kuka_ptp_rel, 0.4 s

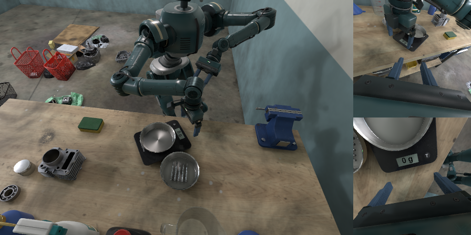R joints 77 57 -66 95 -95 103 -40, 478 -321 68, 0 1 -100, -97 24 0, 110. L joints 107 13 -101 115 -121 29 -127, 367 -180 149, 22 -81 -55, -96 -27 1, 45. Torso joints 345. Camera 776 -659 664, -47 41 -78, 62 78 4

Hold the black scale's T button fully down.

R: PTP_REL {A1 -2.99, A2 0.67, A3 -0.92, A4 0.24, A5 -1.66, A6 -3.40, A7 -0.68}
